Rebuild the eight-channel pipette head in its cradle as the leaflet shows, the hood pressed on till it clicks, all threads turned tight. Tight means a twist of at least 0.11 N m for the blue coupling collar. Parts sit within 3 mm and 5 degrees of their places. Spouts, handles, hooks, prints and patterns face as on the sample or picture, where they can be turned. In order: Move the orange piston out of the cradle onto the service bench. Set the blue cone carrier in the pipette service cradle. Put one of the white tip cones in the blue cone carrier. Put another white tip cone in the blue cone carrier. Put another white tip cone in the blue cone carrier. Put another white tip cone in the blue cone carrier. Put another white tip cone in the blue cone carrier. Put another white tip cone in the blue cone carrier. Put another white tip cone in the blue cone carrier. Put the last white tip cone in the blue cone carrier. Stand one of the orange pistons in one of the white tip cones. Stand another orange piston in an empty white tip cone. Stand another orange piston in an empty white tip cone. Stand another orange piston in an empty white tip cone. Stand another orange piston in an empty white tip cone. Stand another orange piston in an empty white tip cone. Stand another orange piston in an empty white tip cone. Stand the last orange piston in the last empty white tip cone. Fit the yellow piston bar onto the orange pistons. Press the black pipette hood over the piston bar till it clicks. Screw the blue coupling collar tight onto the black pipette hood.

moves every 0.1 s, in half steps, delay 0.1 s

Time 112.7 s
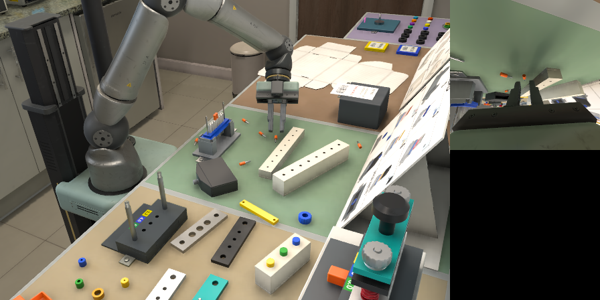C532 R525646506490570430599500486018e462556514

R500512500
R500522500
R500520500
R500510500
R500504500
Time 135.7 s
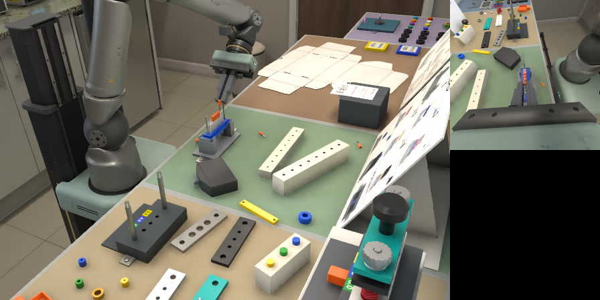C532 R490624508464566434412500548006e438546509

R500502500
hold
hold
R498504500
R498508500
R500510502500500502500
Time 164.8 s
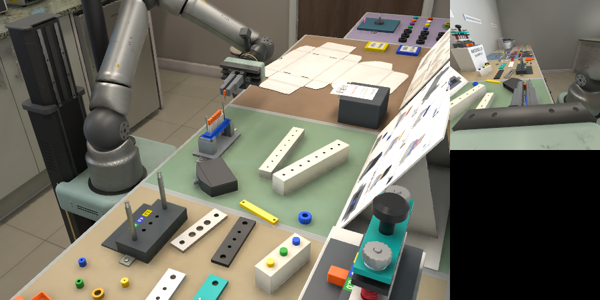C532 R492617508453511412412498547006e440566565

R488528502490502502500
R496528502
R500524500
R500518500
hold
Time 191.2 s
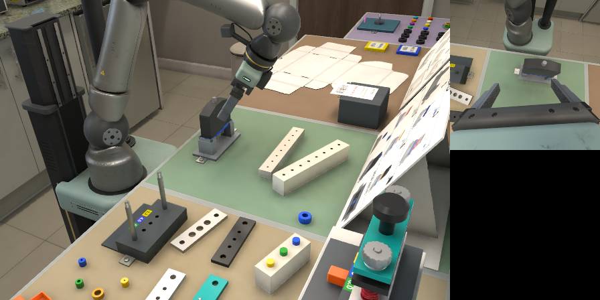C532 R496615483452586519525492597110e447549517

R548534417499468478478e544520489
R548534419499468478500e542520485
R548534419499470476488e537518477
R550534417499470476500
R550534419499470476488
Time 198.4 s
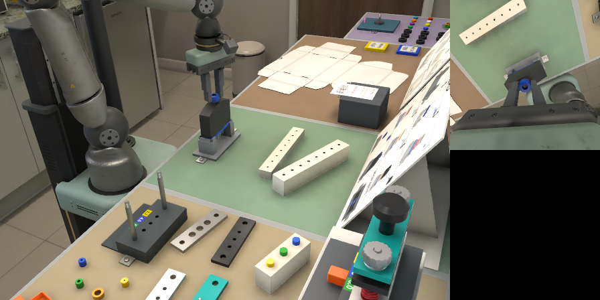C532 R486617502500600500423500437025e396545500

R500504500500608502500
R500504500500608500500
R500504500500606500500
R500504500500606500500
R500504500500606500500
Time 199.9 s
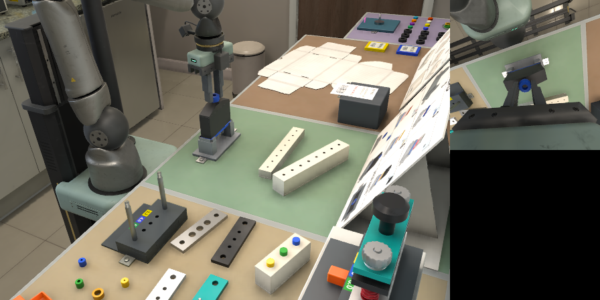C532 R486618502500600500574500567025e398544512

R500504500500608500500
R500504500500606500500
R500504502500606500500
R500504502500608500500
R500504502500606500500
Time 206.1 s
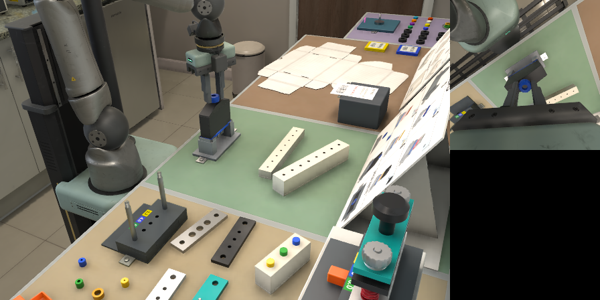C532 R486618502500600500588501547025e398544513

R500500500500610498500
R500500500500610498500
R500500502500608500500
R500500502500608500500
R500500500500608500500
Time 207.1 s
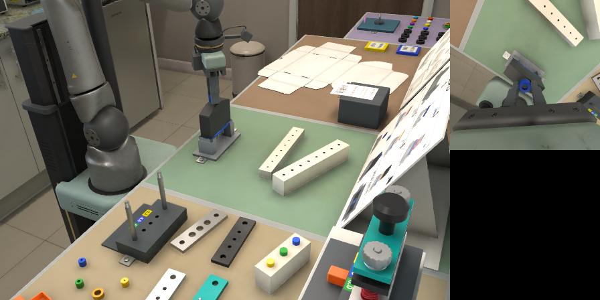C532 R486619502500600500520500402025e399545521

hold
hold
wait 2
R500500500500454500500
R500500500500406500500
R500500500500392500500
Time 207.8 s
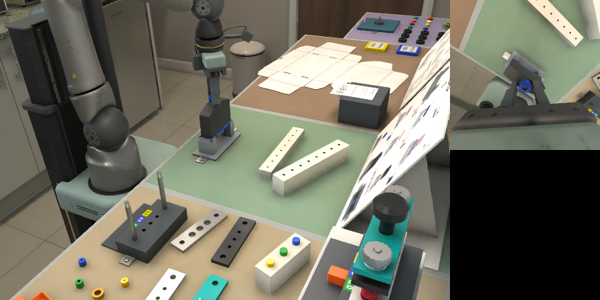C532 R486619502500600500530500405033e399545521

R500500500500392500500
R500500500500392500500
R500500500500392500500
R500500500500390500500
R500500500500390500500
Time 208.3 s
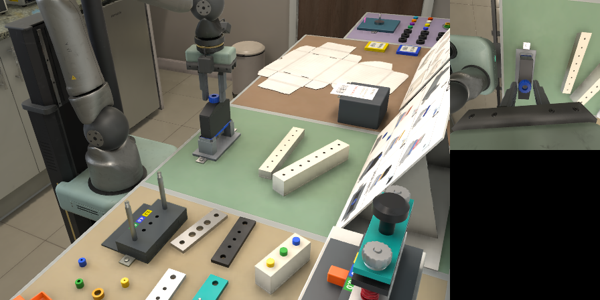C532 R486619502500600500597500477033e398544516

R500500500500392502500
R500500500500392502500
R500500500500392500500
R498500500500392500500
R500500500500392500500
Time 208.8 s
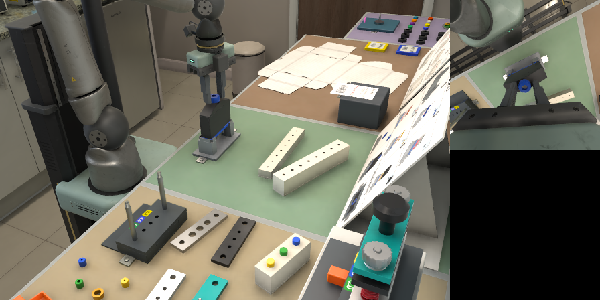C532 R486619502500600500569500572033e398544512

R500500500500390500500
R500500500500390500500
R500500500500392500500
R500500500500392500500
R500500500500392500500
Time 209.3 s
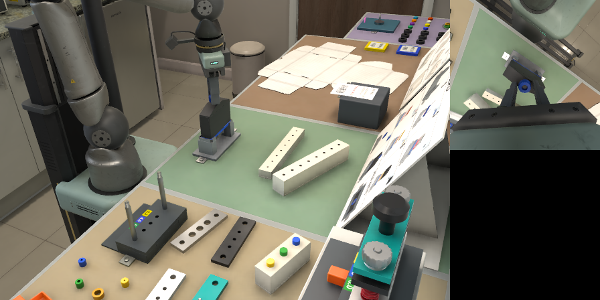C532 R486619502500600500473500596033e397544509

R500500500500392500500
R500500500500390500500e499500478
R500500500500390500500
R500500500500398500500
R500500500500432500500
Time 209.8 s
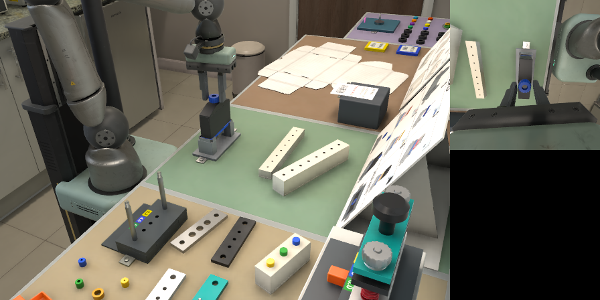C532 R486619502500600500403500525033e397544504

R500500500500468500500
hold
hold
R500500500500500500485
hold
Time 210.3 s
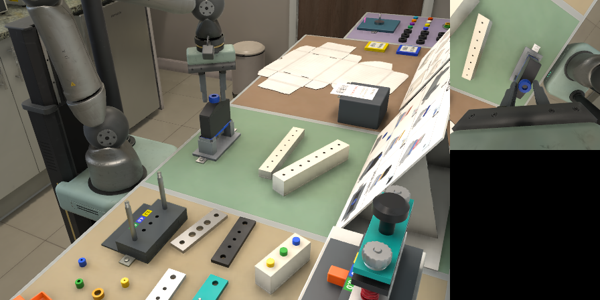C532 R486619502500600500400500493033e397544503

hold
hold
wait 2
R500500500500546500490
R500500500498592500500
R500500500498608500500
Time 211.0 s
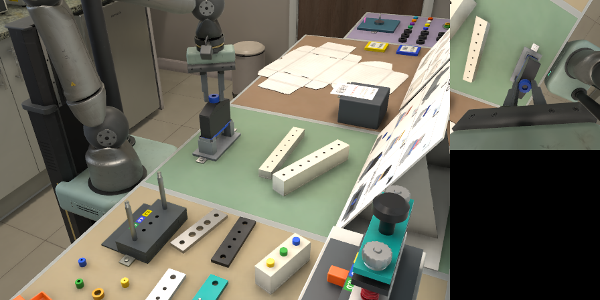C532 R486619502500600500400500497026e397544503

R500500500500610500500
R500500498500608500500
R500500500500608500500
R500500500500610500500
R500500500500608500500
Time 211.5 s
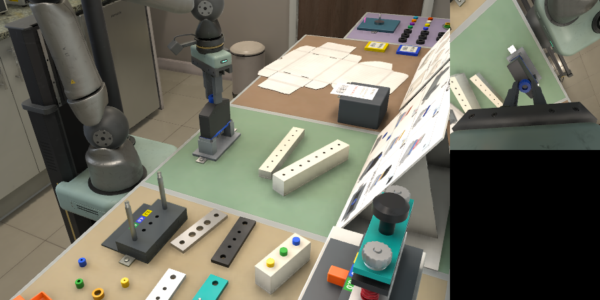C532 R486619502500600500454500589026e397544508

R500500500500608500500
R500500500500610500500
R500500500500610502500
R500500500500608502500
R500500500500608500500
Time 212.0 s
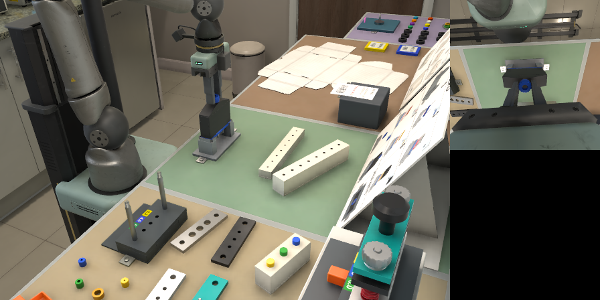C532 R486619502500600500554500584026e398544512

R498500500500608500500e500502508
R500500500500608500500
R500500502500610500500
R500500502500610500500
R500500500500608500500
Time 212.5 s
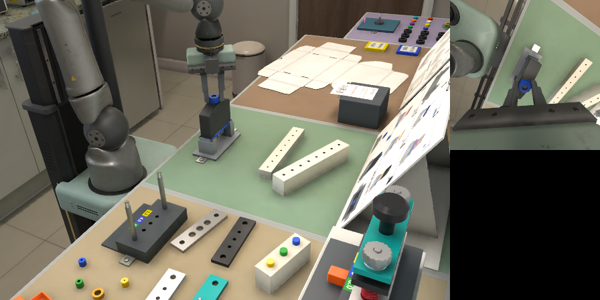C532 R486619502500600499600500497026e398544515

R500500500502608500500
R500500502502610500500
R500500502500610500500
R500500502500602498500
R500500500500568498500
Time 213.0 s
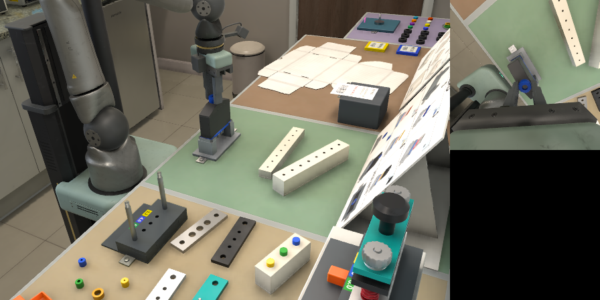C532 R486619502499600500548500412026e399545520

R502500500500532500510
R502500500502510500507
hold
hold
hold
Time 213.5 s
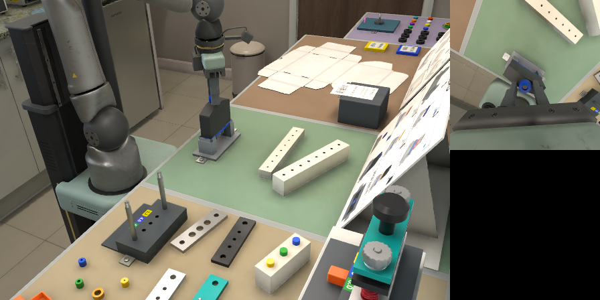C532 R486619502500600500517500401033e399545522

hold
R500500500500454500500
R500500500500408500500
R500500500500392500500
R500500500500392500500
R500500500500392500500
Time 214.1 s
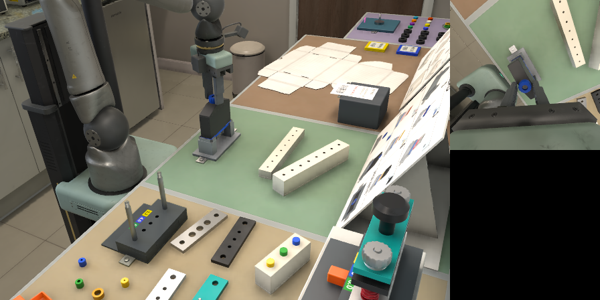C532 R486619502500600500566500425033e399545519

R500500500500392500500
R500500500500392500500
R500500500500392500500
R500500500500390500500
R500500500500390500500
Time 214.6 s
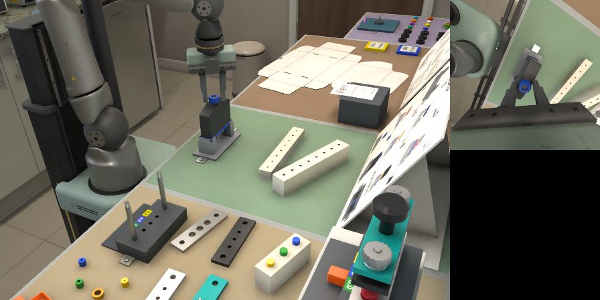C532 R486619502500600500600500508033e398544515

R500500500500392500500
R500500500500392500500
R500500500500392500500e497500478
R500500500500392500500
R500500500500392500500
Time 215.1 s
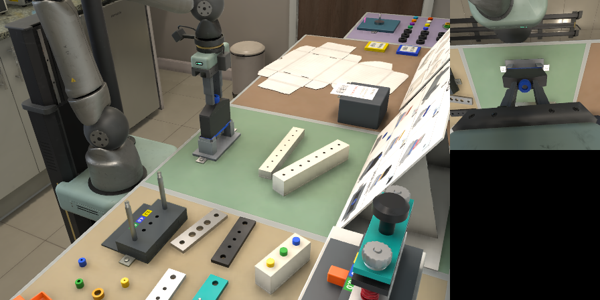C532 R486619502500600500534500594033e397544511

R500500500500390500500
R500500500500390500500
R500500500500392500500
R500500500500392500500
R500500500500392500500
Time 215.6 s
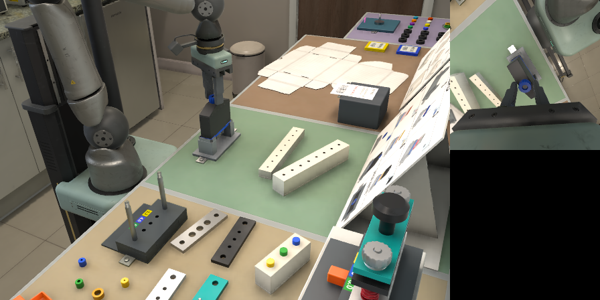C532 R486619502500600500445500583033e397544507

R500500500500392500500
R500500500500398500500
R500500500500430500500
R500500500500468498500
R500500500500490498500
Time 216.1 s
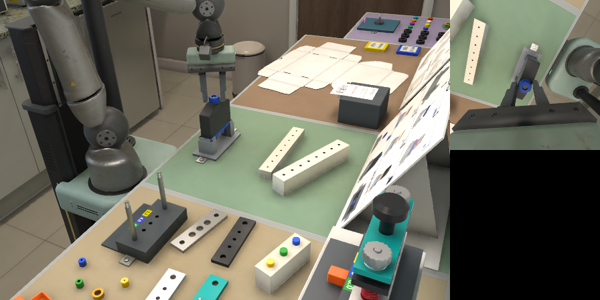C532 R486619502499600500400499497033e397545503

hold
hold
R500500500500500500486
hold
hold
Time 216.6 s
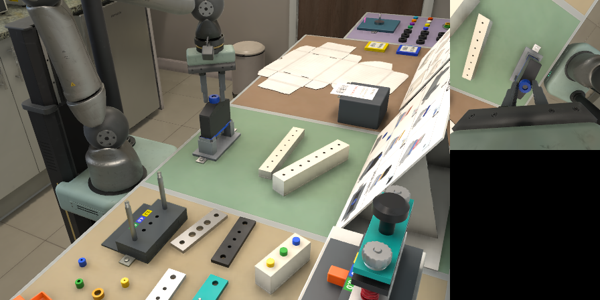C532 R486619502500600500400500492026e397545503

hold
hold
R500500500500500500490
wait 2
R500500500500544500500
R500500500500588500500
R500500500500602500500
R500500500500602502500
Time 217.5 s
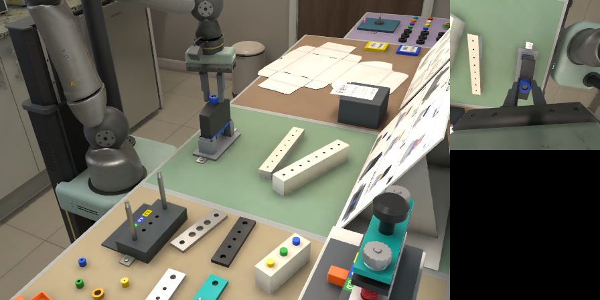C532 R486619502500600500406500534026e397545504

R500500500500602502500
R500500500500602500500
R500500500500602500500
R500500500500602500500
R500500500500602500500e500500506
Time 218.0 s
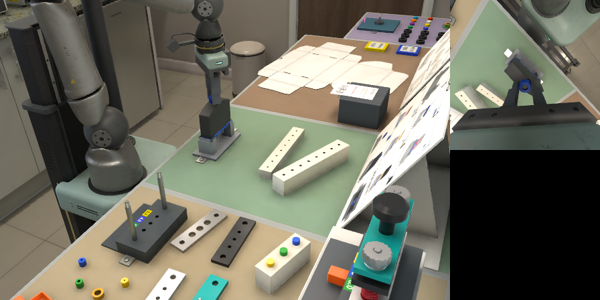C532 R486619502500600500475500597026e397544509

R500500500500602500500
R500500500500602500500
R500500500500604500500
R500500500500604500500
R500500500500602500500
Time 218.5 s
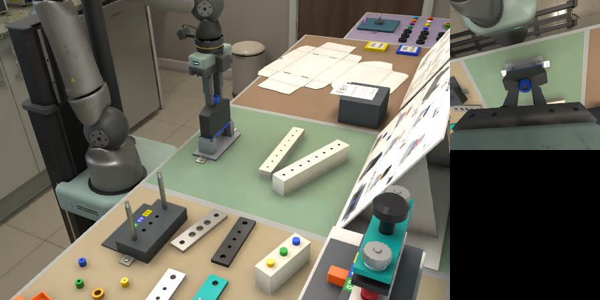C532 R486619502500600500567500574026e398544512

R500500500500602500500
R500500500500602498500
R500500500500602498500
R500500500500602500500
R500500500500602500500
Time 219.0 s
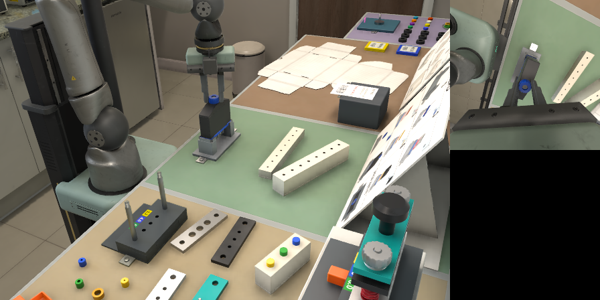C532 R486619502500600500599500487026e398545516

R500500500500604500500
R500500500500604498500
R500500500500598500500
R502500500500580500500
R502500500500560500500
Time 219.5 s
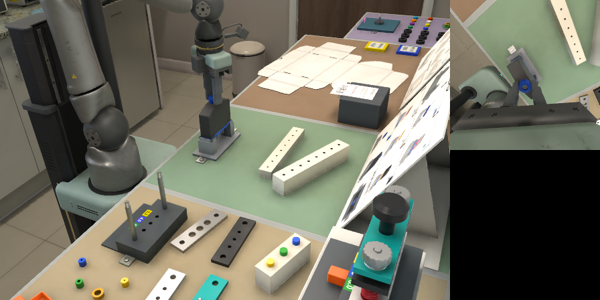C532 R486619502499600500548500412026e399545520

R500500500500546498500
R500500500498534498500
R500500500500520500500
R500500500
hold
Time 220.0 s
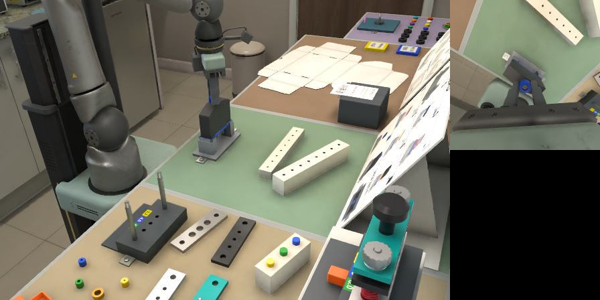C532 R486619502500600500518500402025e399545522

hold
R500500500500502500513
hold
hold
hold
Re500498486
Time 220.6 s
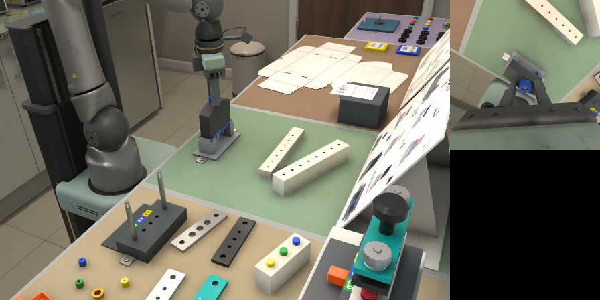C532 R486619502500600500518500402038e399545522

Re497496476
Re495498474
Re495500474
Re497500474
Re497498474
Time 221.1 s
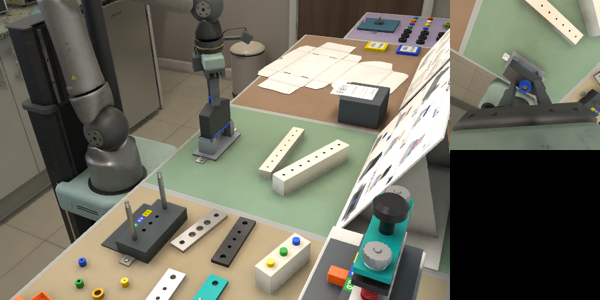C532 R486619502500600500517500402038e398545517

Re497498476
Re497500476
Re499500476
Re499500476
Re499500474
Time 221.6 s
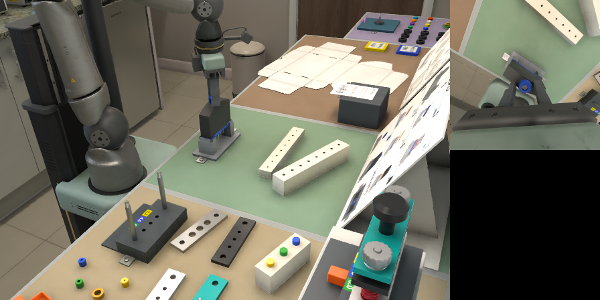C532 R486619502500600500517500402038e397544510

Re499502474
R500486500
R500466500
R494436500
R488410502e484504494
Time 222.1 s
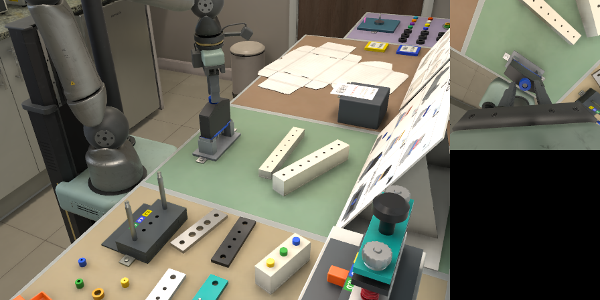C532 R486616502500600500517500402038e396545505

R470402505e472506491
R450410507e458510497
R446430507e458512505
R458454507e470510497
R478478505e484504490
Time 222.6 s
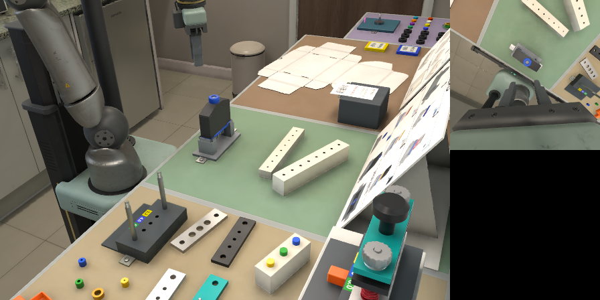C532 R478594503501600500517500402038e387547505

R492492500
hold
hold
hold
hold
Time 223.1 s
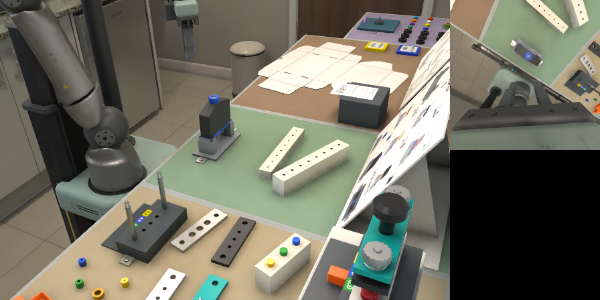C532 R474589504500600500517500402038e385547503

hold
hold
hold
hold
hold
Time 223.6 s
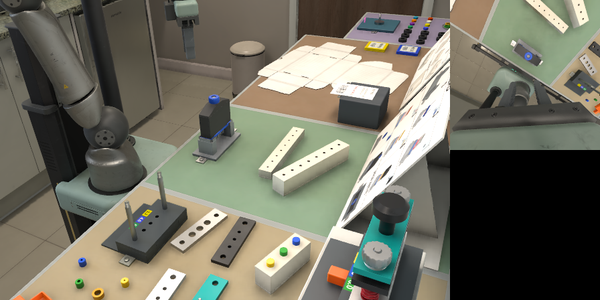C532 R474589504500600500517500402038e385547503

done
